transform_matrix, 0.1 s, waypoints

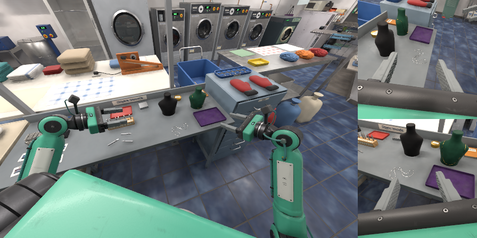R 555 -80 1064, 50 80 -34, 87 -47 17, 64. L 417 374 1092, 72 -63 -27, -67 -74 -5, 69. Camera 130 25 1457, 67 20 -72, 29 -96 0
right matrix: 0.026 0.868 0.495 0.555 0.381 -0.467 0.798 -0.080 0.924 0.168 -0.343 1.064; gripper: 0.064
left matrix: 0.169 -0.671 0.722 0.417 -0.223 -0.740 -0.635 0.374 0.960 -0.054 -0.274 1.092; gripper: 0.069

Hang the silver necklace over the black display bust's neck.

right matrix: 0.166 0.830 0.532 0.561 0.435 -0.546 0.716 -0.039 0.885 0.112 -0.452 1.043; gripper: 0.053
left matrix: 0.229 -0.667 0.709 0.434 -0.264 -0.743 -0.615 0.359 0.937 -0.046 -0.346 1.071; gripper: 0.060
